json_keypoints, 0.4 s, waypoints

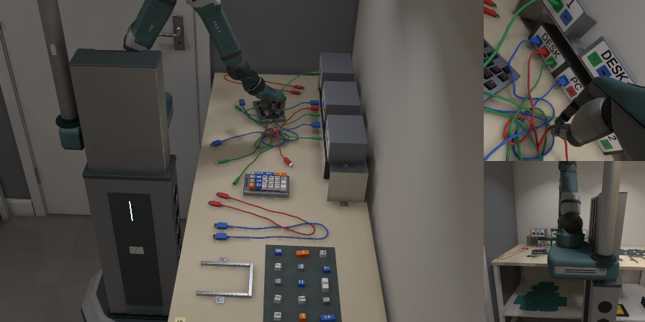R 145 -438 87, -8 -6 -100, 28 -96 3, 0, tips 15 39 124, 17 52 125, 6 45 63. Base. Camera -1554 -421 1184, 80 4 -60, 5 -100 0
{"arm": {"points": [153.9, -431.5, 206.9, 142.0, -428.7, 87.1, 147.5, -447.9, 87.8], "thumb": [15.3, 39.0, 123.9], "index": [16.5, 52.0, 125.4], "middle": [6.3, 44.8, 63.2]}, "base": [0.0, 0.0, 0.000]}

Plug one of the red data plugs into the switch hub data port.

{"arm": {"points": [154.6, -430.9, 206.9, 142.6, -427.5, 87.1, 148.3, -447.7, 87.8], "thumb": [18.6, 69.7, 108.8], "index": [22.7, 21.6, 108.3], "middle": [6.3, 44.8, 63.0]}, "base": [0.8, 0.0, 0.000]}
